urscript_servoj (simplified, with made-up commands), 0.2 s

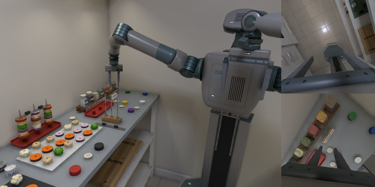R joints 129 45 89 93 -117 -63 5, 113 -820 123, 0 -1 -100, -68 73 -1, 49. L joints 115 29 -71 129 -53 98 -73, 349 94 329, 0 0 -100, 0 -100 0, 128. Torso joints 709. Base. Camera 1161 208 563, -76 -56 -32, -60 80 2
right: servoj([2.2448, 0.7810, 1.5541, 1.6209, -2.0474, -1.0994, 0.0935])
right: rq_move(157)
left: servoj([2.0121, 0.5048, -1.2367, 2.2574, -0.9190, 1.7149, -1.2731])
left: rq_move(0)
set_torso([0.709])
set_base([0.000, 0.000, 0.0000])

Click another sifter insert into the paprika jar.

right: servoj([2.2587, 0.6678, 1.6762, 1.8562, -2.0068, -0.9370, -0.1722])
left: servoj([2.0120, 0.5050, -1.2362, 2.2577, -0.9190, 1.7141, -1.2729])
set_base([0.000, 0.000, 0.0001])
